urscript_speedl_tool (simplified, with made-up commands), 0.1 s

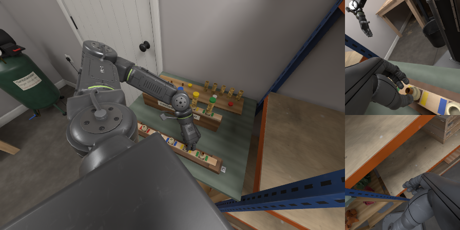R 367 489 -212, -63 48 61, 74 62 28, 81, tips 13 -10 103, 18 89 104, 3 90 105, -11 90 102, -24 88 86. L 61 522 239, 0 100 0, -45 0 89, 18, tips 13 -24 105, 20 -55 106, 5 -55 105, -8 -35 52, -18 -33 48. Base. Head 53 53. Camera 594, 0 80 61, 100 0 0

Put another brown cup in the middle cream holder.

right: speedl(in_tool([0.000, 0.000, 0.000, 0.00, 0.00, 0.00]), a=5)
right: rq_move(0)
right: set_thumb([0.000, 0.000, 0.000])
right: set_index([0.000, 0.000, 0.000])
right: set_middle([0.000, 0.000, 0.000])
right: set_ring([0.000, 0.000, 0.000])
right: set_little([0.000, 0.000, 0.000])
left: speedl(in_tool([-0.029, 0.052, -0.210, 0.00, 0.00, -0.62]), a=5)
left: rq_move(191)
left: set_thumb([0.000, 0.000, 0.000])
left: set_index([0.000, 0.000, 0.000])
left: set_middle([0.000, 0.000, 0.000])
left: set_ring([0.000, 0.000, 0.000])
left: set_little([0.004, 0.004, 0.012])
set_base([0.000, 0.000, 0.00])
set_head([0.00, 0.00])
